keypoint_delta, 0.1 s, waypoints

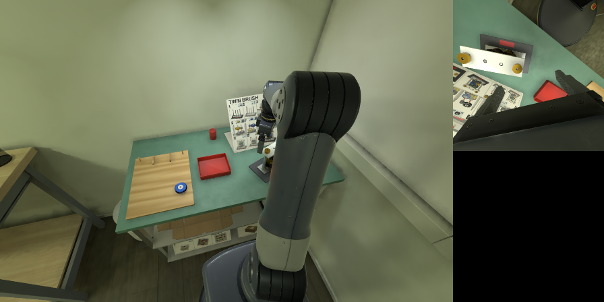R 162 495 533, 0 100 -1, -44 -1 -90, 110. Base. Head -16 46. Camera 1543, 0 72 69, 100 0 0

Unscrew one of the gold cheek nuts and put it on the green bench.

R509502506525499484475500516 E499500
